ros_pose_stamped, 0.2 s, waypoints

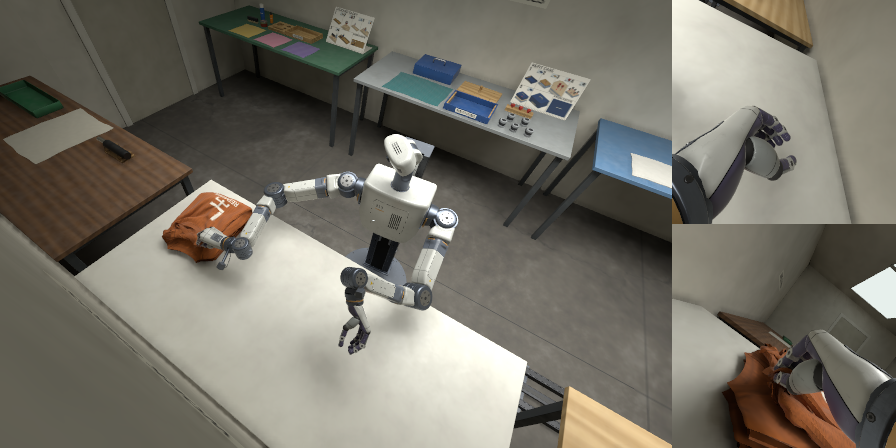R 580 -678 82, 6 -70 -71, 6 -71 71, 0, tips 15 38 125, 21 51 126, 2 50 127, -13 47 122, -28 49 109. L 710 73 175, 86 -18 -47, 1 -93 37, 24, tips 15 -27 124, 21 -66 125, 4 -67 125, -12 -67 122, -28 -69 109. Base. Camera 1035 116 1183, -59 -23 -77, -44 89 7
right_pose: {position: {x: 0.5804, y: -0.6776, z: 0.0823}, orientation: {x: 0.923, y: 0.037, z: 0.015, w: 0.382}}
right_gripper: {position: 0.0000}
right_thumb: {thumb_x: 0.0150, thumb_y: 0.0384, thumb_z: 0.1251}
right_index: {index_x: 0.0214, index_y: 0.0506, index_z: 0.1257}
right_middle: {middle_x: 0.0022, middle_y: 0.0501, middle_z: 0.1269}
right_ring: {ring_x: -0.0129, ring_y: 0.0471, ring_z: 0.1220}
right_little: {little_x: -0.0279, little_y: 0.0493, little_z: 0.1092}
left_pose: {position: {x: 0.7100, y: 0.0725, z: 0.1749}, orientation: {x: 0.853, y: 0.100, z: 0.487, w: 0.161}}
left_gripper: {position: 0.0241}
left_thumb: {thumb_x: 0.0148, thumb_y: -0.0274, thumb_z: 0.1242}
left_index: {index_x: 0.0207, index_y: -0.0661, index_z: 0.1252}
left_middle: {middle_x: 0.0037, middle_y: -0.0669, middle_z: 0.1249}
left_ring: {ring_x: -0.0121, ring_y: -0.0671, ring_z: 0.1216}
left_little: {little_x: -0.0275, little_y: -0.0690, little_z: 0.1092}
base: {forward: 0.0000, left: 0.0000, turn_left: 0.000}

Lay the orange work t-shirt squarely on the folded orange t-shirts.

right_pose: {position: {x: 0.5814, y: -0.6692, z: 0.0876}, orientation: {x: 0.924, y: 0.037, z: 0.015, w: 0.382}}
right_thumb: {thumb_x: 0.0210, thumb_y: 0.0795, thumb_z: 0.1024}
right_index: {index_x: 0.0184, index_y: 0.0274, index_z: 0.1137}
right_middle: {middle_x: 0.0055, middle_y: 0.0363, middle_z: 0.1191}
right_ring: {ring_x: -0.0129, ring_y: 0.0474, ring_z: 0.1219}
right_little: {little_x: -0.0278, little_y: 0.0500, little_z: 0.1092}
left_pose: {position: {x: 0.7100, y: 0.0726, z: 0.1749}, orientation: {x: 0.853, y: 0.100, z: 0.487, w: 0.161}}
left_gripper: {position: 0.0239}
left_thumb: {thumb_x: 0.0147, thumb_y: -0.0271, thumb_z: 0.1242}
left_index: {index_x: 0.0207, index_y: -0.0659, index_z: 0.1251}
left_middle: {middle_x: 0.0039, middle_y: -0.0671, middle_z: 0.1248}
left_ring: {ring_x: -0.0122, ring_y: -0.0677, ring_z: 0.1216}
left_little: {little_x: -0.0278, little_y: -0.0690, little_z: 0.1091}
